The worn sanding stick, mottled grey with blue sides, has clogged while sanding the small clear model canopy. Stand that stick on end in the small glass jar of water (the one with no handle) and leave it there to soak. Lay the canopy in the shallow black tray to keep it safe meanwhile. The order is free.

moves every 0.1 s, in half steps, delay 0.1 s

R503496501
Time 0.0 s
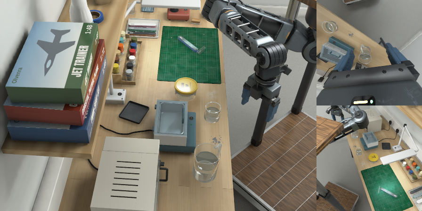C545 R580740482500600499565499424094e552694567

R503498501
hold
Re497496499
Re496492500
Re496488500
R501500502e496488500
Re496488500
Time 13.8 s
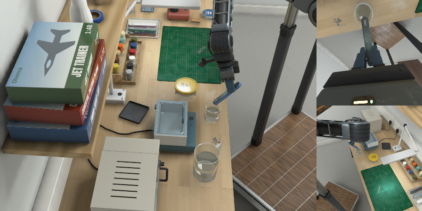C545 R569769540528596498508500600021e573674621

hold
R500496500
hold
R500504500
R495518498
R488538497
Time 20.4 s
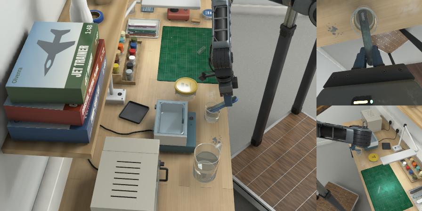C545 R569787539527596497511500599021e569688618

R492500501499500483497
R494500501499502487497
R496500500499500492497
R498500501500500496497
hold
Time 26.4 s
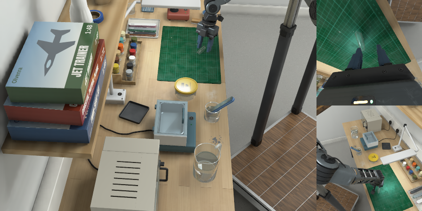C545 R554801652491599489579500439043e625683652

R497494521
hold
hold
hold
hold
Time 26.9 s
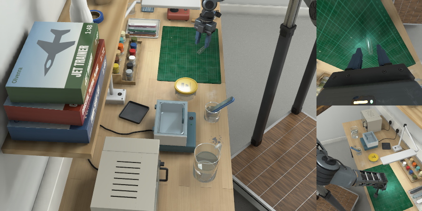C545 R553801657492599490580501440043e625683652

R501508497498500501497
R500518496
R500528496
R498532496500502500500e499532498
R500526496e502532499
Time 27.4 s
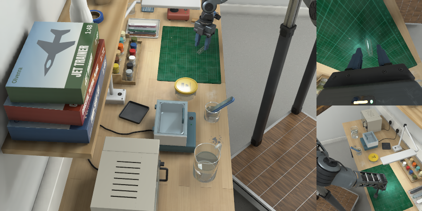C545 R553805656492599490580500440043e624687652

R502514499500500500497e509526500
R503504501
R502500499501500502497
hold
R503496501500500500497
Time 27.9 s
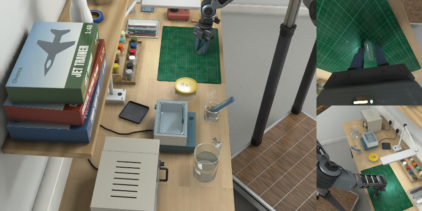C545 R552809655492599490579500439034e625693652

hold
R502496499500500500497
hold
R502498499500500500497
hold
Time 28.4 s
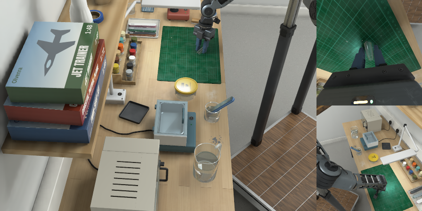C545 R552809655492599490579500439025e625693652

R502496499500500500497
hold
R503496501500500500497
hold
R502498499500500500497
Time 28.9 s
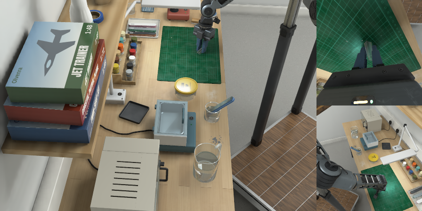C545 R552809656492599490579500439020e625693652

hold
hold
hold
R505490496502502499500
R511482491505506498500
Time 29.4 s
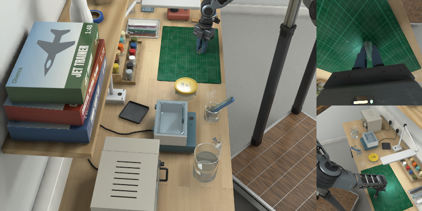C545 R552809656492599490579500439019e625693652

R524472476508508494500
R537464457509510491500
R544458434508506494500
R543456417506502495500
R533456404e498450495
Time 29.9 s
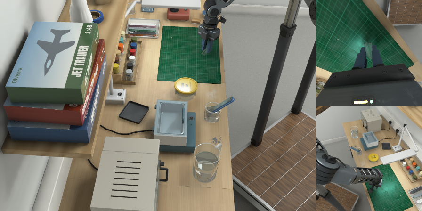C545 R560801644497600497576501434020e624676651

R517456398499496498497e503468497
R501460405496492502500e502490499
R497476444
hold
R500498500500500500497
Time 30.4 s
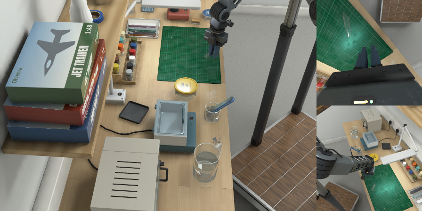C545 R563793624497600497578501437014e624672651

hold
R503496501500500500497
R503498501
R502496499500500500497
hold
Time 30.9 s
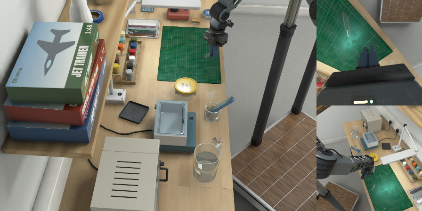C545 R563793624497600497578501437002e624672651

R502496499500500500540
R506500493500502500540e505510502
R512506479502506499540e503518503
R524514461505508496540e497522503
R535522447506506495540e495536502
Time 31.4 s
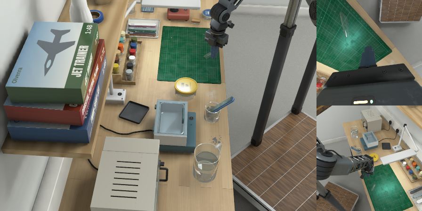C545 R564794622498600498576500435000e625674651

R534526463505496496536e499534503
R522522501502482499500
R506512548502476499500e502492499
R494506584500474500500e497472497
R480500601
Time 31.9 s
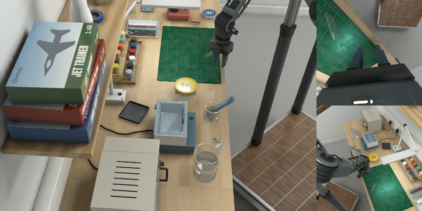C545 R569800619500600501581501442042e625679652

R475500604500498500500e497492499
R474502589500514500500e497502499
R477500570501528502500e500506500
R486500546501534502500e498512501
R492500526498536501500e498510501
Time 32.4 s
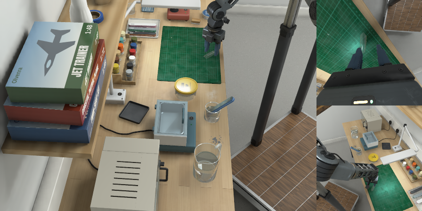C545 R563801643500600501579500439043e624677651

R496502511498532501500
R500500504501524502500
R501498502501512502500
R503498501500504500500
R502498499
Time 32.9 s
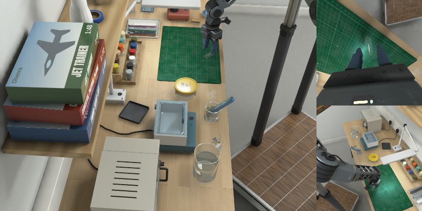C545 R561802647500600500562500422043e624678652

hold
R502496499500500500497
R502502499
R502512499e508520503
R502522499e508528503
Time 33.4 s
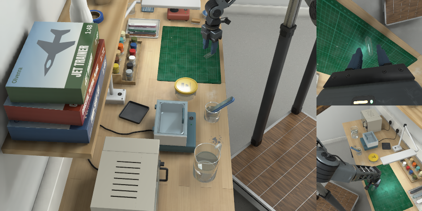C545 R561803646500600500562500422040e624680652

R503530501501500502497
R503528501
R504516498500500500497
R502506499
R502500499500500500497
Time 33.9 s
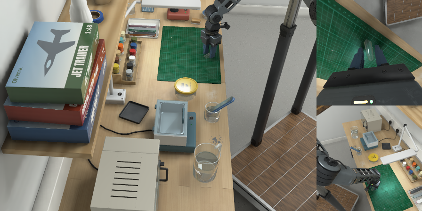C545 R562809646500600500562500422034e624686652

R502498499
R502498499500500500497
hold
R502496499500500500497
hold
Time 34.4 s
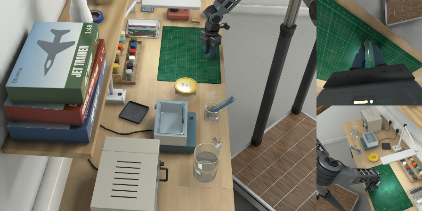C545 R561810646500600500562500422028e624686652

R503496501501500502497
hold
R502498499500500500497
hold
R502496499500500500497
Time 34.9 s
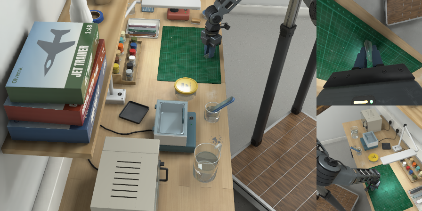C545 R562810647500600500562500422020e624686652

hold
hold
hold
R505490496502498499500
R509480485
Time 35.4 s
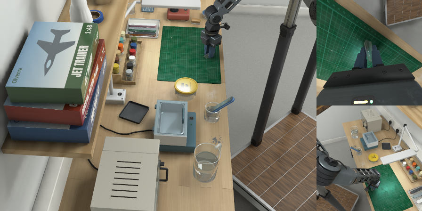C545 R562809646500600500562500422019e624686652

R514470463503494497500e504476500
R519462441504490494500e504472500
R518462419503488497500e502478499
R512464406501488497500e497492499
R499470397499488498500e493516499
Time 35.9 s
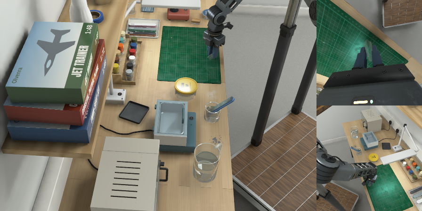C545 R565802635502600503567501426019e625680652

R482468398498488501500
R466474401498488501500
R451474408499488503500
R439478414497488503500
R431480421495488502500
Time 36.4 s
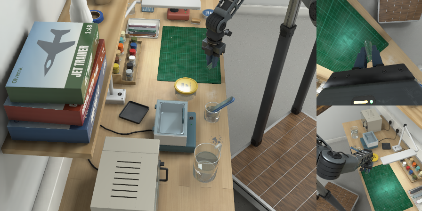C545 R558795608502600503575501434019e615682649

R421482428495488502500e421508466
R417484433495490504500
R412486437495490504500
R412488441497490503500
R408490443497490503500e427516452
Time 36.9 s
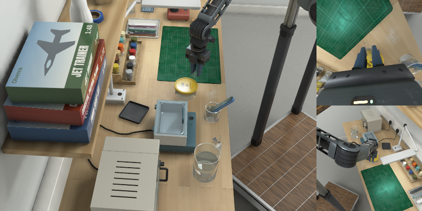C545 R537791589499600499581500442019e596685640

R407492446497490503500e427518445
R407496446497492503500e430522442
R408498447497492503500e433522440
R408500447497492503500e436526437
R406498448497492503500e438528432
